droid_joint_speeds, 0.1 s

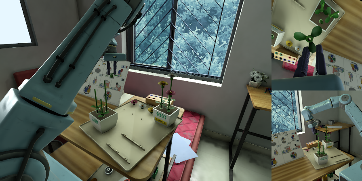R joints 13 45 60 86 -68 106 -17, 530 174 1049, -23 -14 -96, -56 83 1, 17. Torso joints 514. Camera 42 -266 1232, 79 47 -40, 52 -86 0

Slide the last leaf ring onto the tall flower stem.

[0.00, -0.07, 0.03, 0.08, 0.32, 0.00, 0.81, 0.79, 0.002]
